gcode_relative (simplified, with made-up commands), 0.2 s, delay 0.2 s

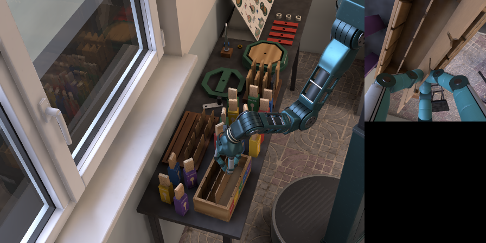R 172 482 146, -10 16 -98, -91 -42 2, 0, tips 0 -12 152, 6 3 151, -6 3 152. Base. Camera -586 1179 1527, 56 -39 -73, -64 -76 -9

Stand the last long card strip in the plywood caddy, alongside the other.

G91 G1 X0.7 Y-0.1 Z-22.6 A0.4 B0.0 C0.0 S0.0
